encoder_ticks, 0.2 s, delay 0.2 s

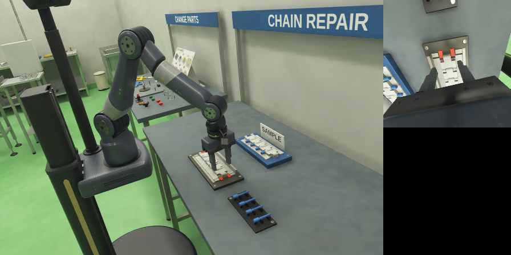R joints 46 40 88 3 54 35, 385 -318 59, 1 5 -100, -99 -12 -2, 52. Torso joints 518. Base. Camera 58 -1118 614, 26 87 -41, 92 -35 -15
2568,2504,3044,2084,2662,2449,52,518,0,0,2048

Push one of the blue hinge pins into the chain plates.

2617,2520,2949,2049,2739,1968,26,518,0,0,2048
